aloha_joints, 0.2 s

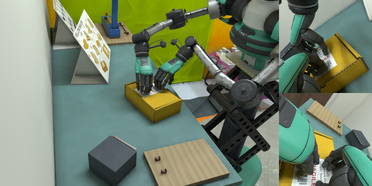R joints 70 28 -71 75 95 -62 -47, 539 -20 85, 0 3 -100, 11 99 3, 32, tips 17 26 124, 21 72 126, 4 72 125, -13 73 122, -27 75 109. L joints 48 11 -70 106 0 -105 82, 447 -42 78, 12 2 -99, -96 -27 -12, 62, tips 14 -8 124, 21 -86 125, 4 -83 125, -13 -87 122, -28 -89 109. Torso joints 283. Base. Camera 866 864 689, -26 -79 -56, -96 29 4
[0.835, 0.193, -1.219, 1.849, 0.006, -1.838, 1.426, 0.65, 0.014, -0.008, 0.124, 0.021, -0.086, 0.125, 0.004, -0.083, 0.125, -0.013, -0.087, 0.122, -0.028, -0.089, 0.109, 1.225, 0.496, -1.238, 1.311, 1.659, -1.085, -0.827, 0.33, 0.017, 0.026, 0.124, 0.021, 0.072, 0.126, 0.004, 0.072, 0.125, -0.013, 0.073, 0.122, -0.027, 0.075, 0.109, 0.283, 0.000, 0.000, 0.000]

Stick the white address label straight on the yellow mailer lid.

[0.845, 0.194, -1.189, 1.888, 0.035, -1.881, 1.402, 0.65, 0.015, -0.008, 0.124, 0.021, -0.086, 0.125, 0.004, -0.084, 0.127, -0.013, -0.087, 0.122, -0.028, -0.089, 0.109, 1.242, 0.511, -1.224, 1.334, 1.668, -1.112, -0.807, 0.38, 0.020, 0.021, 0.125, 0.021, 0.072, 0.126, 0.004, 0.073, 0.125, -0.013, 0.072, 0.122, -0.027, 0.075, 0.109, 0.283, 0.000, 0.000, 0.000]
